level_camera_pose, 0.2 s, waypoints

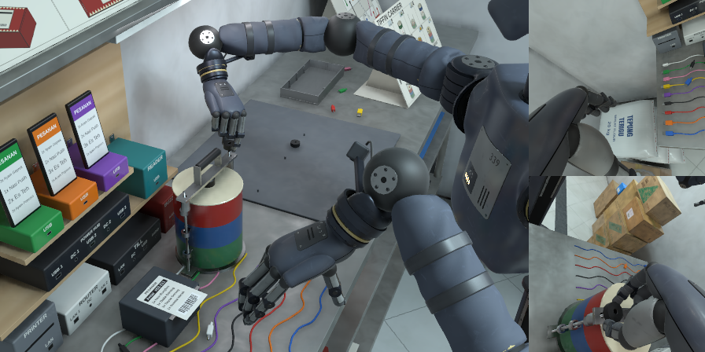R -63 731 1208, -7 99 -13, 53 -7 -85, 10, tips 15 30 124, 15 66 125, 7 45 63, -10 43 56, -22 42 51. L 49 598 597, 0 100 0, 100 0 9, 96, tips 15 12 123, 21 -106 124, 4 -106 125, -13 -107 122, -28 -104 102. Base. Camera 973, 1 56 83, 100 -2 0
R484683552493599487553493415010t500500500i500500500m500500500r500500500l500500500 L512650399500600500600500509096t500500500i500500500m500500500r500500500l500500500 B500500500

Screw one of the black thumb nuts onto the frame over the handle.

R484684552493599487553493415000t501511497i502490498l501499501
